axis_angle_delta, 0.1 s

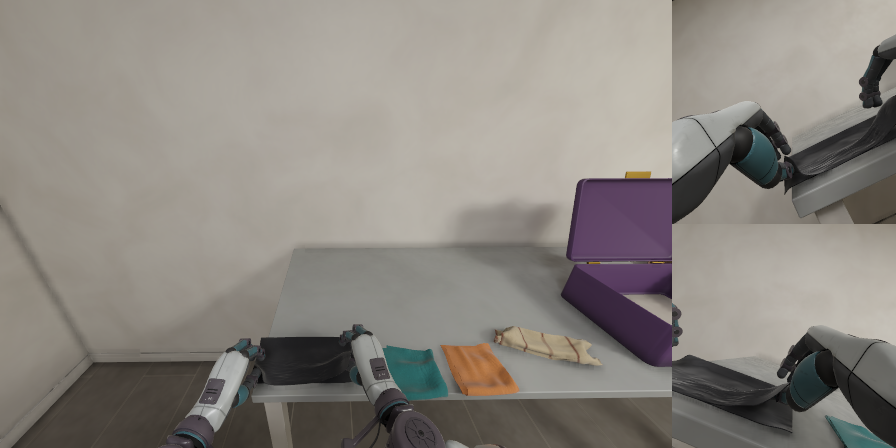R 671 -28 845, 69 34 -64, 68 0 73, 15, tips 21 41 153, 30 76 154, 6 75 155. L 632 193 842, 73 -15 -67, -68 0 -73, 14, tips 22 -41 153, 30 -75 154, 6 -75 154. Base. Head 0 24. Camera 240 0 1389, 91 0 -41, 0 -100 0

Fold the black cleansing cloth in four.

right position: -1.8 0.0 0.0; gripper: 3.2; thumb: 0.0 -1.0 0.0; index: 0.0 0.9 0.0; middle: 0.0 1.0 0.0
left position: -1.1 0.0 0.0; gripper: 3.1; thumb: 0.0 1.0 0.0; index: 0.0 -1.0 0.0; middle: 0.0 -1.0 0.0
base: 0.0 0.0 0.0
